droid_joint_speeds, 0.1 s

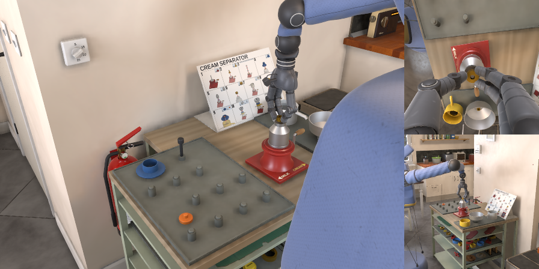R joints 114 38 -112 114 -76 14 162, 702 -183 221, 0 1 -100, 100 3 0, 15, tips 0 -21 176, 15 16 178, -15 18 178. Torso joints 664. Base. Camera -289 521 849, 80 -33 -51, -39 -92 -3

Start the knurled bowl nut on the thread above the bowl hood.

[0.14, -0.07, -0.18, 0.02, 0.11, 0.03, -0.36, 0.89, 0.000, -0.033, 0.006, 0.000, 0.021, 0.001, 0.000, 0.031, 0.005, -0.001, 0.000, 0.000, 0.00]
